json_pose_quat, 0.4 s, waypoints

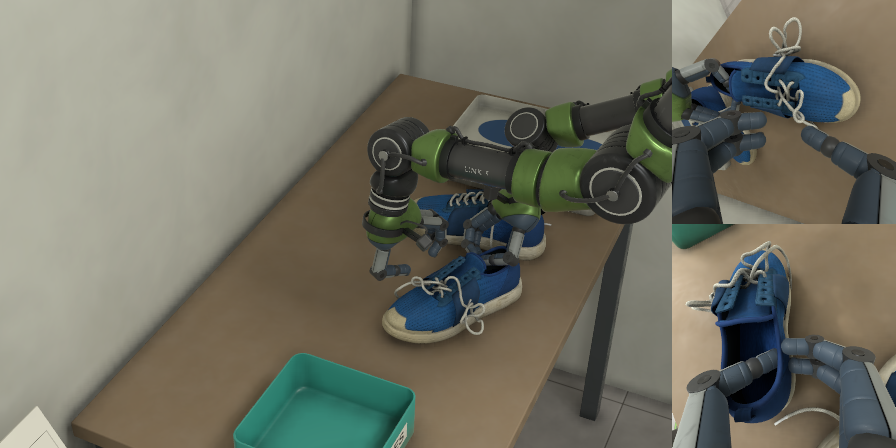R 484 18 57, 38 56 -74, 83 -56 0, 1, tips 0 -9 129, 12 6 129, -12 11 130. L 542 131 117, -24 -41 -88, 45 76 -47, 33, tips 0 26 130, 12 -25 130, -12 -25 130. Base. Camera 23 1438 1213, 37 -72 -59, -89 -45 -1
{"right": {"position": [0.484, 0.018, 0.057], "rotation": [0.168, -0.822, -0.440, -0.319], "gripper": 0.001, "thumb": [0.000, -0.009, 0.129], "index": [0.012, 0.006, 0.129], "middle": [-0.012, 0.011, 0.130]}, "left": {"position": [0.542, 0.131, 0.117], "rotation": [0.066, -0.255, -0.936, 0.235], "gripper": 0.033, "thumb": [0.000, 0.026, 0.130], "index": [0.012, -0.025, 0.130], "middle": [-0.012, -0.025, 0.130]}, "base": [0.000, 0.000, 0.000]}

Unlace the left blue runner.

{"right": {"position": [0.483, 0.017, 0.048], "rotation": [0.166, -0.823, -0.440, -0.319], "gripper": 0.000, "thumb": [0.000, 0.008, 0.116], "index": [0.012, -0.004, 0.123], "middle": [-0.012, -0.003, 0.122]}, "left": {"position": [0.545, 0.130, 0.115], "rotation": [0.063, -0.248, -0.938, 0.235], "gripper": 0.034}}
